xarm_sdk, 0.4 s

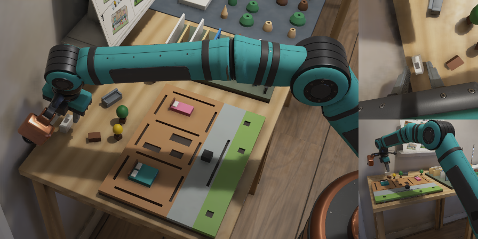R 1021 -54 816, 14 -22 -97, -95 25 -19, 36. Camera 702 810 1830, 2 -66 -75, -99 -9 5
arm.set_servo_cartesian([1021.2, -54.0, 816.4, -168.7, -9.9, -106.6])
arm.set_gripper_position(280)

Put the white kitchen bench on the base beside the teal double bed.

arm.set_servo_cartesian([1022.3, -54.4, 812.7, -168.7, -9.9, -106.6])
